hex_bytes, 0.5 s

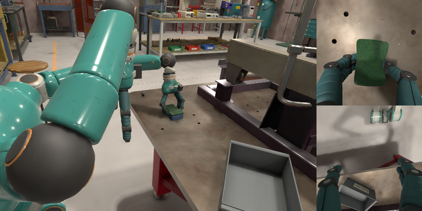R -74 274 458, 0 100 0, -27 0 96, 126, tips 0 -75 146, 12 74 147, -12 74 147. L 94 488 893, 16 96 -24, -85 1 -53, 44, tips 0 32 146, 12 -29 147, -12 -30 147. Camera 1268, 2 46 89, 100 -5 0

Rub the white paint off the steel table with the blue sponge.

800800800800800800000800800800800800800800800800A668668BD800800800C5C800800800800800800800800800
